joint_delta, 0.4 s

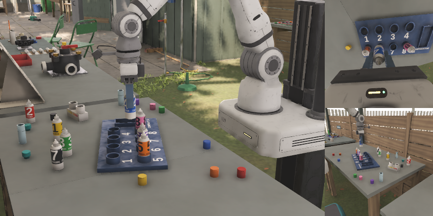R joints -5 20 111 0 50 20, 535 42 1014, -1 1 -100, -26 -97 0, 30. Torso joints 515. Base. Camera 857 1158 1383, -34 -89 -32, -93 36 -1

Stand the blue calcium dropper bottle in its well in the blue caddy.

R620525484499491380496 B500500500
